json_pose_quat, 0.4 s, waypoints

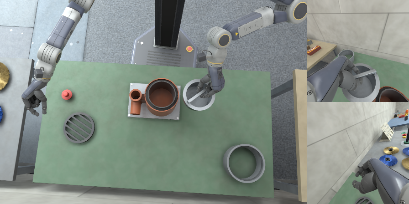R 625 -441 326, 76 31 -58, 37 -93 0, 4, tips 15 33 124, 16 60 125, 6 44 74, -10 40 66, -22 39 60. L 458 183 306, 37 -42 -83, -74 -68 1, 1, tips 16 -35 124, 16 -57 125, 7 -45 63, -10 -43 56, -22 -42 51. Base. Camera 713 33 1308, -19 -4 -98, -14 99 -1
{"right": {"position": [0.625, -0.441, 0.326], "rotation": [0.088, -0.872, -0.169, -0.451], "gripper": 0.004, "thumb": [0.015, 0.033, 0.124], "index": [0.016, 0.060, 0.125], "middle": [0.006, 0.044, 0.074], "ring": [-0.010, 0.040, 0.066], "little": [-0.022, 0.039, 0.060]}, "left": {"position": [0.458, 0.183, 0.306], "rotation": [0.122, 0.876, -0.384, 0.265], "gripper": 0.001, "thumb": [0.016, -0.035, 0.124], "index": [0.016, -0.057, 0.125], "middle": [0.007, -0.045, 0.063], "ring": [-0.010, -0.043, 0.056], "little": [-0.022, -0.042, 0.051]}, "base": [0.000, 0.000, 0.000]}

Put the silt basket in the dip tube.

{"right": {"gripper": 0.007, "thumb": [0.015, 0.031, 0.125], "index": [0.015, 0.062, 0.125], "little": [-0.021, 0.039, 0.060]}, "left": {"position": [0.455, 0.109, 0.314], "rotation": [0.161, 0.808, -0.509, 0.248], "gripper": 0.000, "thumb": [0.019, -0.048, 0.120], "index": [0.018, -0.045, 0.121], "ring": [-0.010, -0.044, 0.056]}}
